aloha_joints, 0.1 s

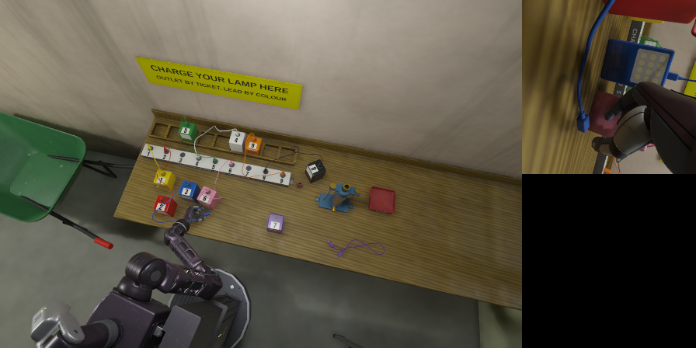R joints -32 2 26 115 -47 -75 18, 121 -453 41, -63 -52 -57, 65 -76 -1, 16, tips 13 19 104, 13 60 106, 5 37 62, -9 34 56, -18 33 50. Torso joints 814. Base. Camera -281 -251 1387, 16 -34 -93, -92 -38 -1
[-0.559, 0.027, 0.459, 2.012, -0.825, -1.305, 0.314, 0.20, 0.013, 0.019, 0.104, 0.013, 0.060, 0.106, 0.005, 0.037, 0.062, -0.009, 0.034, 0.056, -0.018, 0.033, 0.050, 0.814, 0.000, 0.000, 0.000]

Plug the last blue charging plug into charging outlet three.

[-0.549, 0.022, 0.452, 1.980, -0.865, -1.294, 0.344, 0.21, 0.013, 0.019, 0.104, 0.013, 0.060, 0.105, 0.005, 0.037, 0.062, -0.009, 0.034, 0.056, -0.017, 0.033, 0.049, 0.814, 0.000, 0.000, 0.000]
